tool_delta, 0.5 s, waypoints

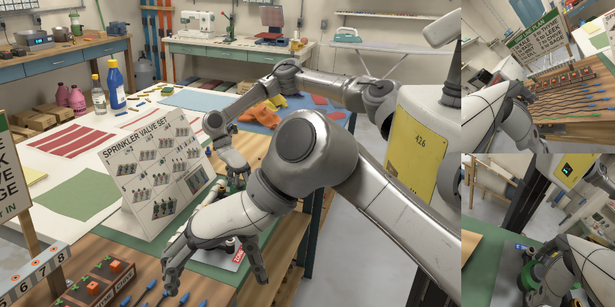R 31 664 1044, 0 100 0, 65 0 -76, 66, tips 12 10 134, 26 92 136, 7 92 136, -11 43 68. L -14 388 383, 0 100 0, 100 0 4, 104, tips 9 10 133, 25 -112 135, 7 -113 135, -11 -113 131. Base. Camera 1567, 0 46 89, 100 -1 0

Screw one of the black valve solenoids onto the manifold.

R507495445500500403499t500500500i499499500m500500500r500500502 L499500500500500500500 B500500500
